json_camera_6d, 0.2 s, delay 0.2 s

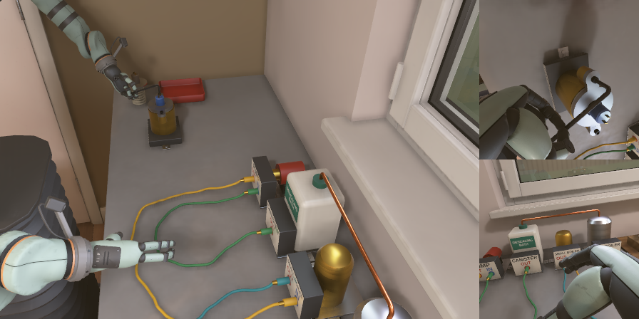R -167 144 703, 20 0 98, 97 15 -20, 81, tips 13 -10 103, 18 89 104, 3 90 105. L -308 -199 1202, 74 48 -47, 2 -71 -70, 0, tips 15 -31 91, 16 -43 92, 6 -38 52. Base. Camera 751, 1 -78 -63
{"right": {"position": [-0.167, 0.144, 0.703], "rotation": [0.151, -0.988, -0.033, 0.967, 0.155, -0.202], "gripper": 0.081, "thumb": [0.013, -0.010, 0.103], "index": [0.018, 0.089, 0.104], "middle": [0.003, 0.090, 0.105]}, "left": {"position": [-0.308, -0.199, 1.202], "rotation": [0.673, -0.507, 0.538, 0.023, -0.713, -0.701], "gripper": 0.000, "thumb": [0.015, -0.031, 0.091], "index": [0.016, -0.043, 0.092], "middle": [0.006, -0.038, 0.052]}, "base": [0.000, 0.000, 0.000]}

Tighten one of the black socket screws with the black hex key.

{"right": {"position": [-0.168, 0.143, 0.703], "rotation": [0.150, -0.988, -0.032, 0.967, 0.153, -0.203], "gripper": 0.081, "thumb": [0.013, -0.010, 0.103], "index": [0.018, 0.089, 0.104], "middle": [0.003, 0.090, 0.105]}, "left": {"position": [-0.320, -0.211, 1.220], "rotation": [0.854, -0.365, 0.370, 0.003, -0.709, -0.705], "gripper": 0.000, "thumb": [0.017, -0.047, 0.080], "index": [0.020, -0.027, 0.079], "middle": [0.006, -0.038, 0.053]}, "base": [0.000, 0.000, 0.000]}
